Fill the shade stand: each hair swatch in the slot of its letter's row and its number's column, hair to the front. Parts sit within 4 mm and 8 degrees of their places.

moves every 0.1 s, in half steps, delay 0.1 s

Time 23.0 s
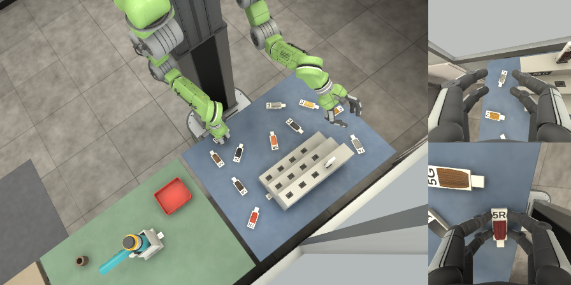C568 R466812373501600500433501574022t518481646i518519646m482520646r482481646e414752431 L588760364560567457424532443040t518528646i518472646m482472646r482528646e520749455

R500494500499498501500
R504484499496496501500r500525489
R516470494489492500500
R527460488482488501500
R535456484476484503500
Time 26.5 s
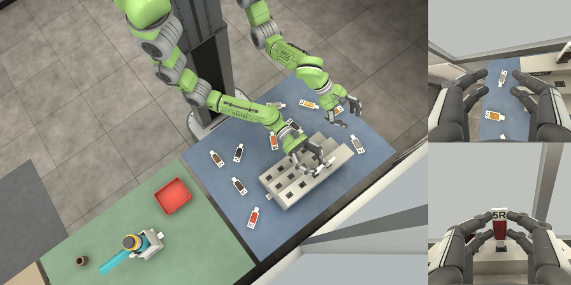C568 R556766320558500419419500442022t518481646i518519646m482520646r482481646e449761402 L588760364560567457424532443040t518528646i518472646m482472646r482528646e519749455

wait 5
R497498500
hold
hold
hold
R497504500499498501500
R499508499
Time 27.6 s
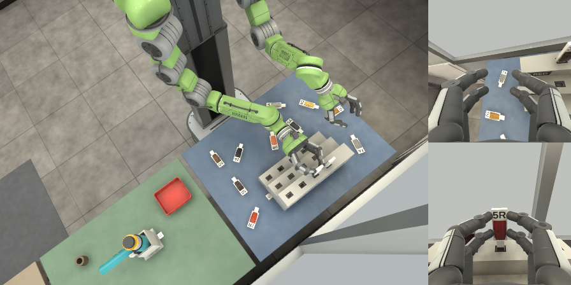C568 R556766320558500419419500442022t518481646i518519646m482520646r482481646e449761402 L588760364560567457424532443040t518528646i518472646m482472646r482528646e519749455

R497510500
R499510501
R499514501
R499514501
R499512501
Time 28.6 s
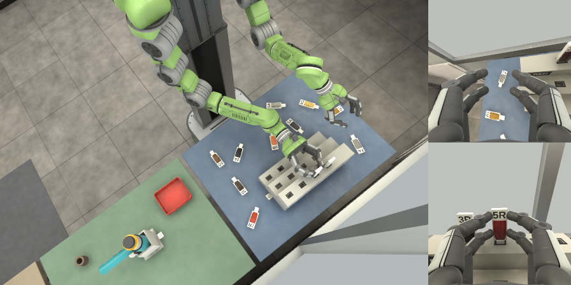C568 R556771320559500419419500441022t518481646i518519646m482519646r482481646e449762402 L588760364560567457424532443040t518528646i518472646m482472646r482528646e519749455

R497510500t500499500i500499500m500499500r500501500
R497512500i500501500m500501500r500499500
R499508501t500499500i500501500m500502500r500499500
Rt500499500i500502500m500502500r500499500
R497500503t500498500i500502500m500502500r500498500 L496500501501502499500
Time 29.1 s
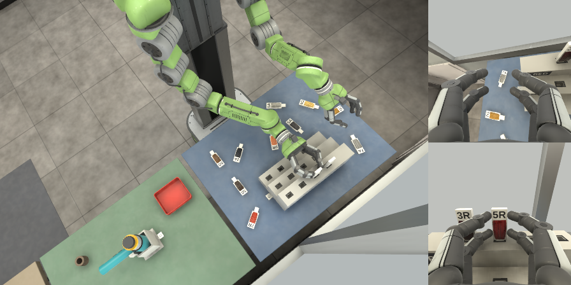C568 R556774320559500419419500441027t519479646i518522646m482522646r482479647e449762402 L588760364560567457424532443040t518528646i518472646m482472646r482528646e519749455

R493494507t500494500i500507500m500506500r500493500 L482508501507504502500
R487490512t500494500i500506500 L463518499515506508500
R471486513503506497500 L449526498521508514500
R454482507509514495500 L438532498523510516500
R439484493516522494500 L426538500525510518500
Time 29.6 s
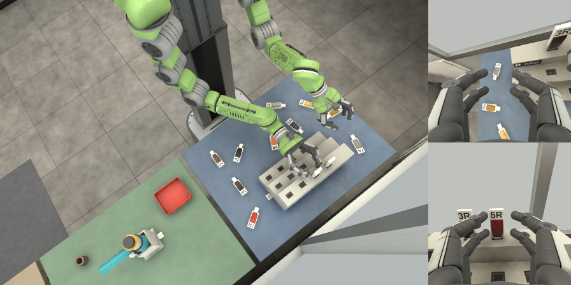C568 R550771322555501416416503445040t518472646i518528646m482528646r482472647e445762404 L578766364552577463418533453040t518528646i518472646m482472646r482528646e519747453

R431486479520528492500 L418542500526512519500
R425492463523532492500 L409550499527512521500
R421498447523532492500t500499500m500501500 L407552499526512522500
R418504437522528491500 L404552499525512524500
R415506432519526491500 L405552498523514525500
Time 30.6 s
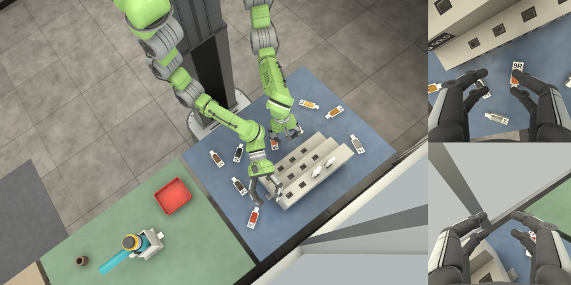C568 R509777290516534407405532496041t518471646i518528646m482529646r482472647e442760401 L531796363510599495402509485040t518528646i518472646m482472646r482528646e517745442

R439538440532518484500 L458550496509510519500
R447532454533518486500 L477534499505506512500
R452526468533516489500 L493520501
R461516479529514490500
R468512486523510492500
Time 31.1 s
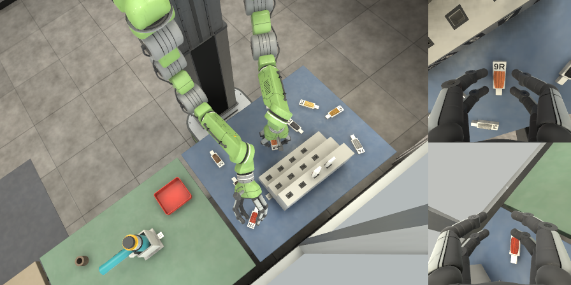C568 R495786279508557419411541520041t518471646i518528646m482529646r482472647e445757393 L525805363500600501401500490040t518528646i518472646m482472646r482528646e517746439

R480504494513506496500 L500498503
hold
R499498501
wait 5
R501498504
hold
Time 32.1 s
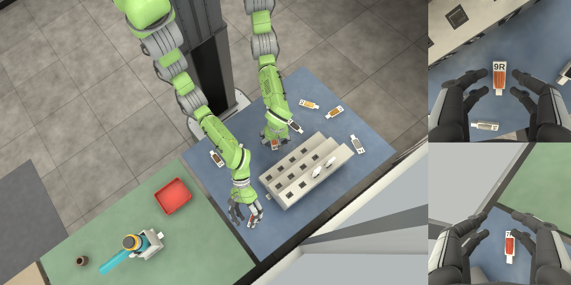C568 R492787278507562422412541525041t518471646i518528646m482529646r482472647e446756391 L525805363500600500401500490040t518528646i518472646m482472646r482528646e517746439

hold
hold
L501512501
L501524501t500498500i500502500m500502500r500498500
L500528500500502500500t500496500i500504500m500504500r500496500
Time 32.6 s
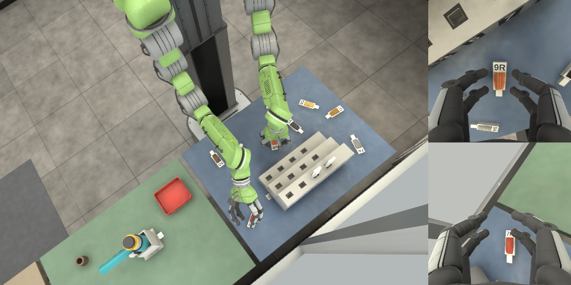C568 R493787278507562422412541525041t518471646i518528646m482529646r482472647e446756391 L525807363500600500401500490040t518528646i518472646m482472646r482528646e517747439

L500524500m500504500
L500518503t500496500i500504500m500504500r500496500
L500514503t500496500i500504500m500504500r500496500
L500508503t500496500i500504500m500504500r500496500
Lt500496501i500504501m500504501r500496501
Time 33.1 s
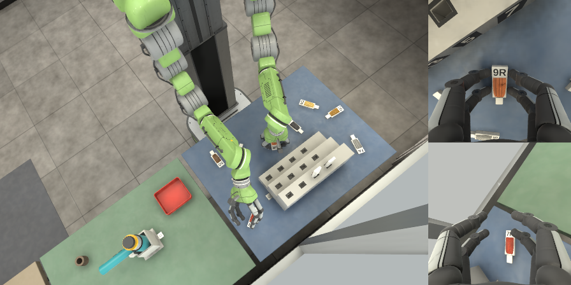C568 R493787278507562422412541525041t518471646i518528646m482529646r482472647e446756391 L525812362500600500400500491027t518521646i518478646m482478646r482522646e517748439

Lt500496501i500504501m500504501
Lt500501500i500499500m500505500r500496500
Lt500496498i500506498m500506498r500494498
Lt500489495i500516494m500516494r500484494
R499498501 Lt500482493i500525490m500524490r500476490
R484498506500504500500 L499496501497498500500t500482493i500526489m500526489r500474489
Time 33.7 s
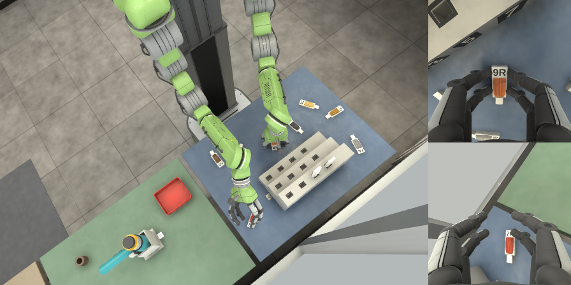C568 R493787278507562422412541525041t518471646i518528646m482529646r482472647e446756391 L525812362500600500400500491023t518519646i518480646m482480646r482519646e517748439

R468498510501508499500 L499484499492496500500r500475489
R459498511501510499500 L500466489483496497500
R454496512503510500500 L501454483478494493500
R447498514503510500500 L500450476472492490500
R440498515503510500500 L500452470467490487500
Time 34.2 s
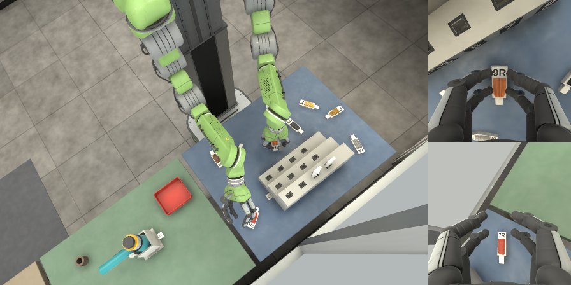C568 R483787280502563423415541532041t518471646i518528646m482529646r482472647e442757395 L525805359504599488401502486022t518518646i518480646m482481646r482519646e516749444

R429498517503512500500 L500458465465488486500
R423500520503512500500 L500464459464490484500
R431500517503512500500 L502464452464490484500
R443500515503512500500 L502462449464490487500
R454498512503510500500 L502460449462492489500
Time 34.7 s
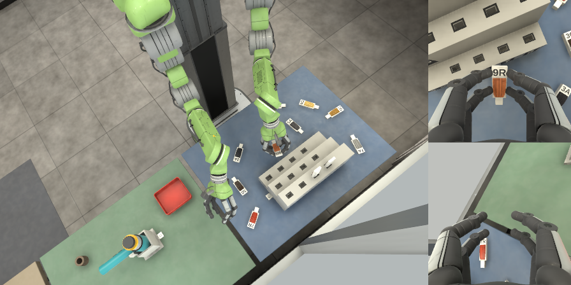C568 R465787284495565425419541541041t518471646i518528646m482529646r482472647e437757402 L526794347519589458404509475022t518518646i518480646m482481646r482519646e514752449

R463498510504508502500 L502460452462492489500
R479498506 L502460452462492489500
L502460455462492489500
R501500501500502500500 L500464456462490489500
L500462456462490489500
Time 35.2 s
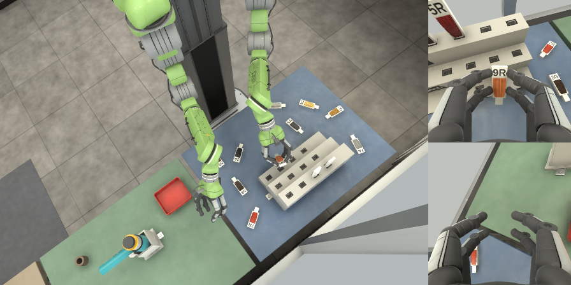C568 R458787286491567426420540546041t518471646i518528646m482529646r482472647e436757403 L527783333531568434407508465022t518518646i518480646m482481646r482519646e513754450

R500498503 L502462455464490487500
L500462453464488487500
L500462450464488487500
L501460448462488486500
L505464444464488484500
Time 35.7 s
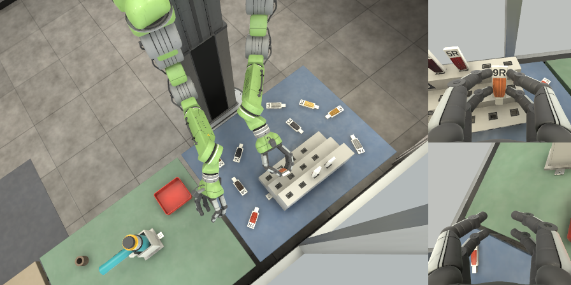C568 R459787286491567426421540546041t518471646i518528646m482529646r482472647e436757403 L528772319545539420412505453022t518518646i518480646m482481646r482519646e511756444

L506468442467488485500
L509478448467488485500
L510488455467490485500
L507496466472494488500
L507500478481496491500
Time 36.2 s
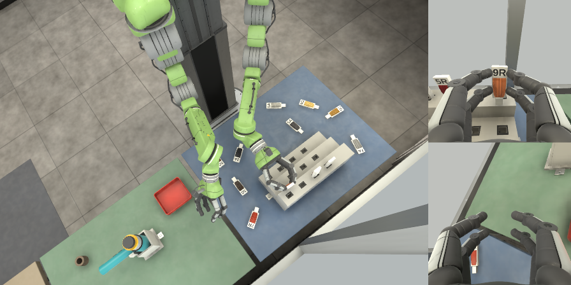C568 R459787286491567427421540546041t518471646i518528646m482529646r482472647e436757403 L530766304557507418418501443022t518518646i518480646m482481646r482519646e508755431

L505502490489498494500
L503504500
hold
hold
hold
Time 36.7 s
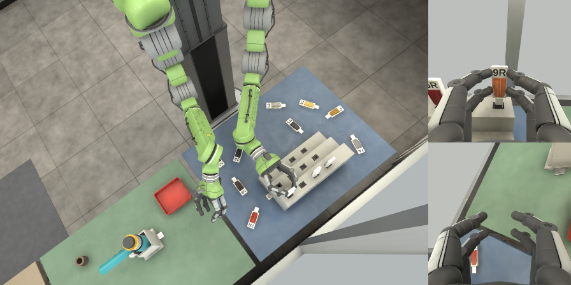C568 R459787286491567426421540546041t518471646i518528646m482529646r482472647e436757403 L530767302558500419419500442022t518518646i518480646m482481646r482519646e508755428

hold
hold
L501496504
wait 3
L501502501
L501504501
L501508501
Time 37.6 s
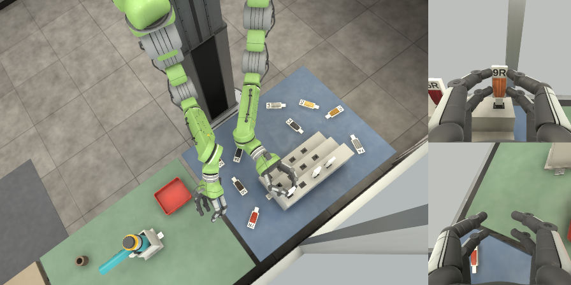C568 R459787286491567426421540546041t518471646i518528646m482529646r482472647e436757403 L531767302558500419419500442022t518518646i518480646m482481646r482519646e508755428

L501512501
L500514503
L500512503
L500510503
L501506504
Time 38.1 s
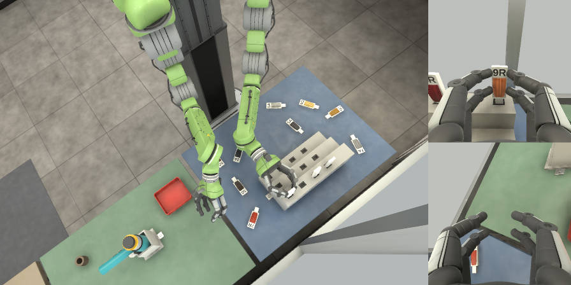C568 R459787286491567426421540546041t518471646i518528646m482529646r482472647e436757403 L531770302558500419419500442022t518518646i518480646m482481646r482519646e508755428

L501504504
L500500503
hold
hold
R516502499508496500500 L500504503t500487495i500519492m500519492r500481492
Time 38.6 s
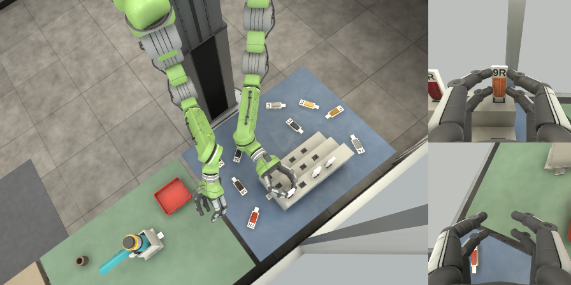C568 R459787286491567426421540546041t518471646i518528646m482529646r482472647e436757403 L531771302558500419419500442022t518518646i518480646m482481646r482519646e508755427

R533506497520494501500 L500510503t500496499i500507498m500507498r500493498
R543508496528492501500 L500512503t500501500i500499500m500499500r500501500
R547510495533490500500 L503508503t500501500i500499500m500499500r500501500
R553512495535488500500 Lt500501500i500498500m500499500r500501500
R560512494535486500500 L500500506t500502500i500498500m500498500r500502500
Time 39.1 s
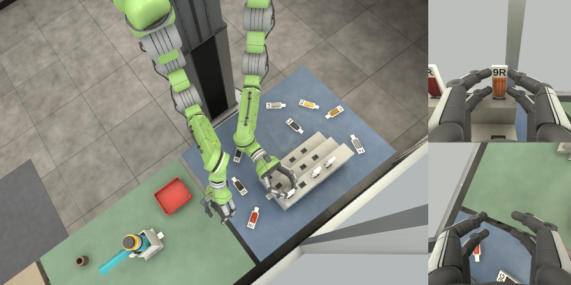C568 R469791284495583445417527548041t518471646i518528646m482529646r482472647e442753389 L531773302558500419419500442026t518521646i518478646m482479646r482521646e507755427

R565514494535488500500 L495496510t500506500i500495500m500494500r500505500
R570514493535488500500 L492490515t500507500i500494500m500494500r500507500
R570518493535488500500 L492486527499498501500m500495500
R565522494535488500500 L494484538498496504500r500503500
R557524494535488500500 L508488550500492511500
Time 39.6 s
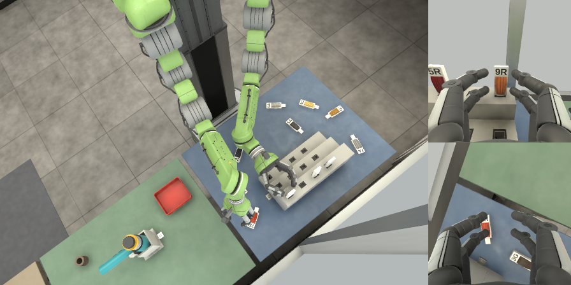C568 R487797283499597474411511545041t518471646i518528646m482529646r482472647e454743368 L529771307559501419419499441040t518528646i518472646m482472647r482528646e507757432

R550524495535488500500 L526492558498486518500
R543522496530488500500 L547502563498480524500
R538520497526490498500 L565508565498478527500
R524516500516494499500 L577512568498478527500
R507510502 L579514571498480524500
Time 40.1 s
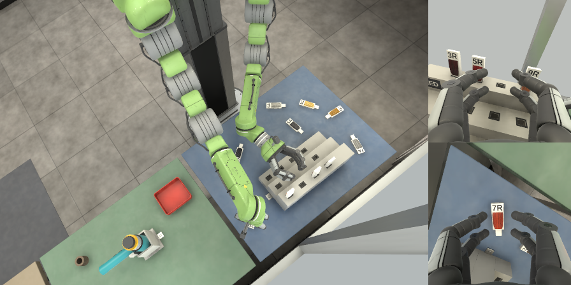C568 R498804282500600500408500538041t518471646i518528646m482529646r482472647e463729350 L543773323569514429432482429040t518528646i518472646m482472647r482528646e511760444

L578514575499482523500
L576512577499482523500
L578514575499480523500
L579514574499480523500
R501500501 L578514572498480524500
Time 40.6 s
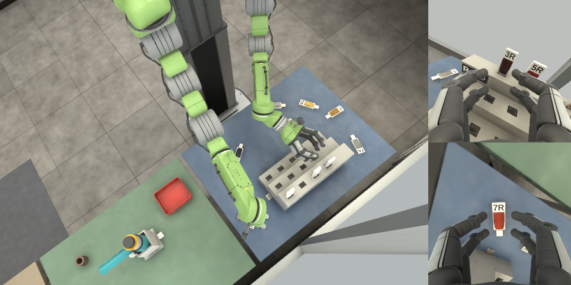C568 R498804282500600500407500538041t518471646i518528646m482529646r482472647e463730351 L564777343575529441449469420040t518528646i518472646m482472647r482528646e515761457

L578514572498480524500
L578514572499480523500
L579514574499480523500
L578514572499482523500
L579516571498482524500
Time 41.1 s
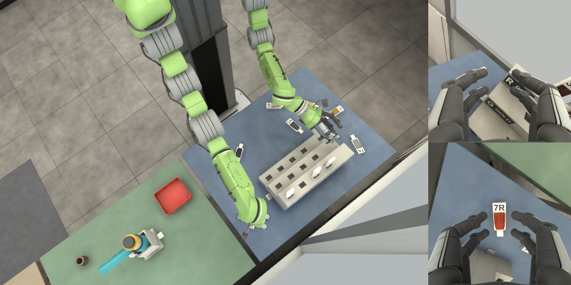C568 R498804282500600500407500538041t518471646i518528646m482529646r482472647e463730351 L585782362576545453471459413040t518528646i518472646m482472647r482528646e515760465

L581516570499480525500
L578514570499478525500
L570512561499478525500
R499498501 L557510550499480525500
L542506537499484520500
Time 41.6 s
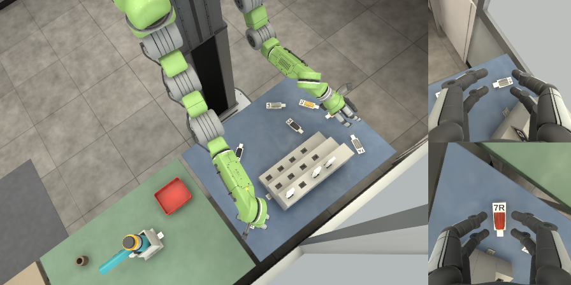C568 R498804282500600500407500538041t518471646i518528646m482529646r482472647e463730351 L604786378571562466498454411040t518528646i518472646m482472647r482528646e516759463

L527506527499488514500
L512502513500492508500
L503498506
hold
hold
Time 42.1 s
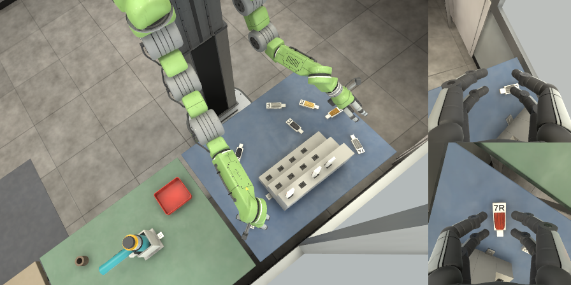C568 R498804282500600500407500538041t518471646i518528646m482529646r482472647e463730350 L607787382568567470506453412040t518528646i518472646m482472647r482528646e518759461

hold
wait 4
R496510498 L499500501
R496524496t500502500i500498500m500498500r500503500
R496528496t500504500i500496500m500496500r500505500
R497524500501500499500t500504500i500496500r500505500 L500498500
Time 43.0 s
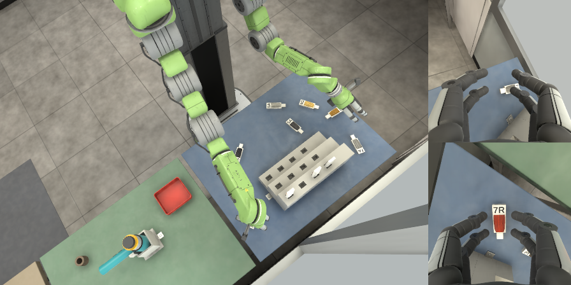C568 R498808281500600500408500538039t518472646i518527646m482528646r482473647e464729349 L607788382568567470506453412040t518528646i518472646m482472647r482528646e518759461

R499518501t500504500i500496500m500496500r500505500
R499514501t500504500i500496500m500496500r500505500
Rt500504500i500496500m500496500r500505500
R497502503t500504500i500496500m500496500r500505500
Rt500504500i500496500m500496500r500505500
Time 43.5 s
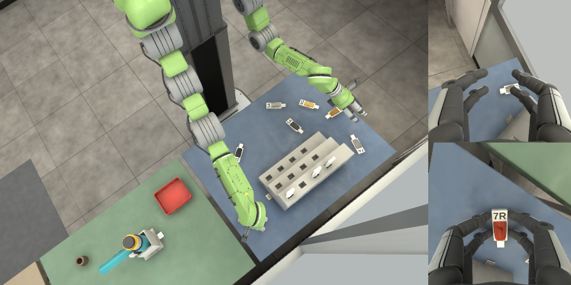C568 R498812280501600500408500538027t518479646i518522646m482522646r482480647e464729347 L607787381568567470506453412040t518528646i518472646m482472647r482528646e518759461

Rt500501500i500499500m500499500r500502499
Rt500506498i500489497m500489497r500512496
Rt500513495i500479492m500480492r500521491
R498500504t500517493i500474489m500474489r500526488 L499500501501500501500
R500492506497498500500 L494502505504498510500
R501480510494498500500 L493502510506494519500
R505464517489494500500 L490504515509492524500
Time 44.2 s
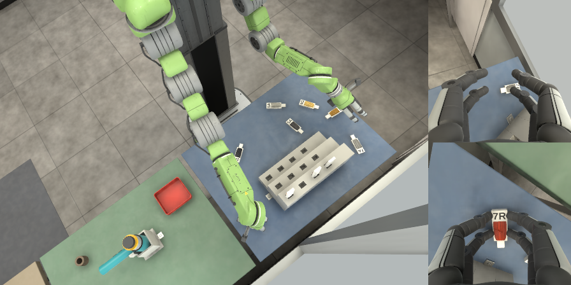C568 R497811281500600499407501537022t518481646i518519646m482520646r482482646e463731350 L607788382565570472509455411040t518528646i518472646m482472647r482528646e519758459

R509450524482490498500 L488508517509490530500
R509444530472486496500 L484510521510488534500
R509446530466484496500 L482510525510488534500e528492471
R511454533466482496500 L479514527510488534500
R514458533466482496500 L478516529509488536500
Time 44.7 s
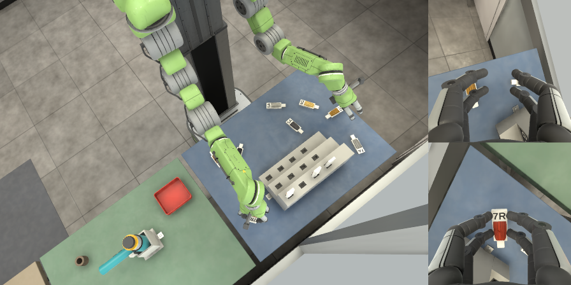C568 R500798286505597477404511526022t518481646i518519646m482520646r482482646e457743370 L602791387545588484529469410040t518528646i518471646m482472647r482528646e525755453

R517460536465482494500 L478520526509490536500
R517458539465482494500 L479524525509490536500
R517456539466482496500 L482528522509488536500
R520454536465480497500 L487530518509488533500
R524456538463480496500 L490530515509490530500
